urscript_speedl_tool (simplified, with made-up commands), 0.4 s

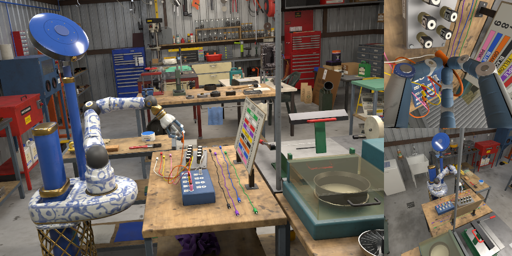R -99 581 1885, 62 78 -9, 74 -61 -28, 7, tips 0 -18 147, 13 0 144, -3 0 140. Base. Camera 1685, -2 27 96, 100 7 0

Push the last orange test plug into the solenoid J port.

speedl(in_tool([-0.050, -0.017, 0.133, -0.12, -0.07, -0.17]), a=5)
rq_move(244)
set_thumb([0.000, 0.000, 0.000])
set_index([0.000, 0.000, 0.000])
set_middle([0.000, 0.000, 0.000])
set_base([0.000, 0.000, 0.000])
